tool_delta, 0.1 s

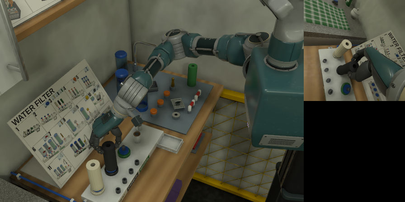R -160 805 733, 1 100 2, -94 1 -33, 38, tips 16 18 124, 24 71 125, 7 71 125, -10 43 56, -22 41 51. Base. Camera 962, -1 64 77, 100 2 0

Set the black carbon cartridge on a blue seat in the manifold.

R496495474500500501507t501495500i500506500m500505500r500500501l500500500 B500500500
